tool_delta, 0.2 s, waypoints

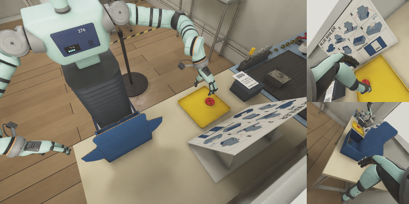R -399 563 175, 0 100 0, 100 0 9, 81, tips 12 -11 103, 18 89 104, 3 90 105. L 212 532 450, 0 100 0, -73 0 69, 63, tips 13 -2 105, 18 -77 105, 4 -77 105. Base. Camera 1463, -3 81 58, 100 4 0

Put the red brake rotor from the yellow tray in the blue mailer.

R500500500499499499500t500501500i500500500m500500500 L458479508500499478501t500500500i500500500m500499500 B500500500
